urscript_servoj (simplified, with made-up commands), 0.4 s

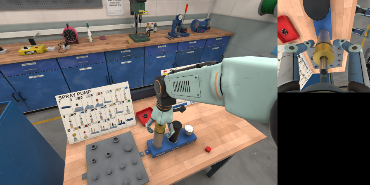R joints -17 9 106 -4 55 -145, 410 125 175, 1 0 -100, -96 27 -1, 59, tips 0 -37 147, 33 19 147, -32 19 146. Torso joints 200. Base. Camera 62 212 669, 78 2 -62, 3 -100 0
servoj([-0.2971, 0.1602, 1.8495, -0.0652, 0.9525, -2.5349])
rq_move(149)
set_thumb([0.000, -0.037, 0.147])
set_index([0.033, 0.019, 0.147])
set_middle([-0.032, 0.019, 0.146])
set_torso([0.200])
set_base([0.000, 0.000, 0.0000])

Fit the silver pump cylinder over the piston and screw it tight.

servoj([-0.2984, 0.1588, 1.8524, -0.0688, 0.9468, -2.9116])
rq_move(150)
set_index([0.034, 0.019, 0.147])
set_base([0.000, 0.000, -0.0004])
